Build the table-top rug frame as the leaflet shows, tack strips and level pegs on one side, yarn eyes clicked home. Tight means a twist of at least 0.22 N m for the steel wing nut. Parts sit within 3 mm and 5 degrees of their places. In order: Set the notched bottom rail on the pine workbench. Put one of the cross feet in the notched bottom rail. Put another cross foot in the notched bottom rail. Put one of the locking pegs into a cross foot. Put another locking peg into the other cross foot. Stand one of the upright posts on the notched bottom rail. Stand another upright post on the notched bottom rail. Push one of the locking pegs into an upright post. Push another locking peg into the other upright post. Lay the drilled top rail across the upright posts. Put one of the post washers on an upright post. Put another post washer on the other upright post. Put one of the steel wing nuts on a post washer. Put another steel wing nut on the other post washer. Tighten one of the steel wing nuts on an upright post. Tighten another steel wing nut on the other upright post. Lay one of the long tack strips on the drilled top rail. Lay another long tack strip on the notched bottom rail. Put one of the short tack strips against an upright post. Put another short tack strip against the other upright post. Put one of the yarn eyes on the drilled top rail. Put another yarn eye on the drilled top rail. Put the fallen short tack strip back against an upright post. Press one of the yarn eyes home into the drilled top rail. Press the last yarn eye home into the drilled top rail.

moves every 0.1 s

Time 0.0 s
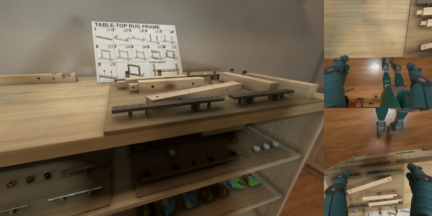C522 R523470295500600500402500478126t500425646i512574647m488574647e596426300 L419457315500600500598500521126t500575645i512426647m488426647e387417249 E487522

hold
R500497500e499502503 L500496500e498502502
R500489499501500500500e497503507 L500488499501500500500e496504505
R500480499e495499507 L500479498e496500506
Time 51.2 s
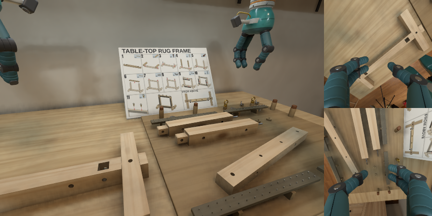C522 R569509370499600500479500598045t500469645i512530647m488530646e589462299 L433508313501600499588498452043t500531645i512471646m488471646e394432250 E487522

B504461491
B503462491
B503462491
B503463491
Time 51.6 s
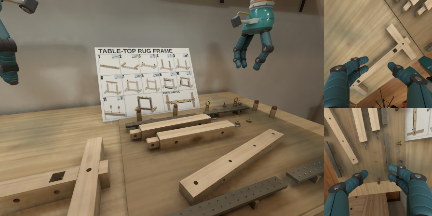C522 R569509370499600500478500598045t500469645i512530647m488530646e589462299 L433508313501600499588498452043t500531645i512471646m488471646e394432250 E487522

B503464492
B503466492
L499500500 B503468493
B503470493
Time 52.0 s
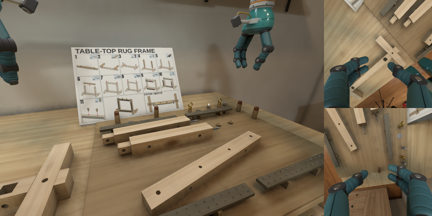C522 R569509370499600500478500598045t500469645i512530647m488530646e590462299 L433508313501600498588498452043t500531645i512471646m488471646e394432250 E487522

B503472494
B502475494
B502477495
B502481495
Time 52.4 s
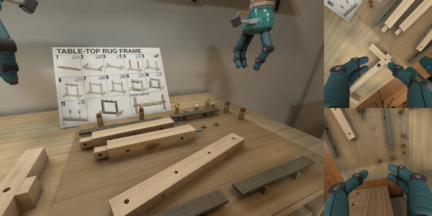C522 R569509370499600500478500598045t500469645i512530647m488530646e590462299 L433508313501600499588498452043t500531645i512471646m488471646e394432251 E487522

B502484496
B501487497
B501491498
B500494499
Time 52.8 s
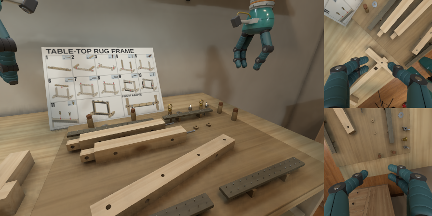C522 R569509370499600500478500598045t500469645i512530647m488530646e591462299 L433508313501600499588499452043t500531645i512471646m488471646e395432251 E487522

hold
hold
hold
hold
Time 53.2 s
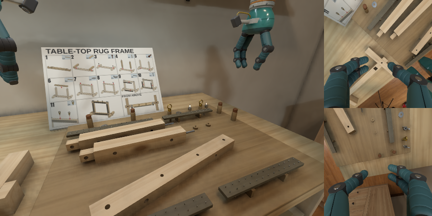C522 R569509370499600500479500598045t500469645i512530647m488530646e592462299 L433508313501600499588498452043t500531645i512471646m488471646e396432251 E487522

hold
hold
R500505500e500506502 L500504500e496508502
R499515500499500500500e502520505 L500514500499500500500e489526507
